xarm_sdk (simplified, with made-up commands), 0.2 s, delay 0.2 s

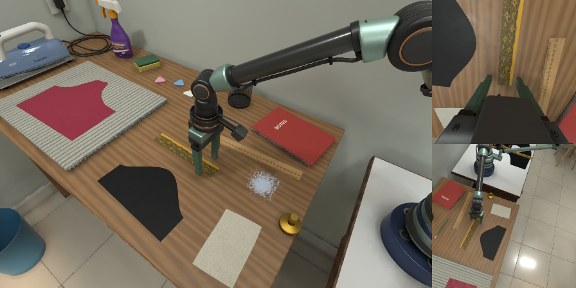R 515 136 828, 0 0 -100, -4 -100 0, 55. Camera 287 435 1304, 38 -56 -73, -82 -58 2
arm.set_servo_cartesian([515.1, 136.2, 827.8, -179.9, -0.2, -2.1])
arm.set_gripper_position(584)

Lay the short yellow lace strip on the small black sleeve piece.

arm.set_servo_cartesian([510.1, 133.3, 820.4, -180.0, -0.2, -2.1])
arm.set_gripper_position(319)
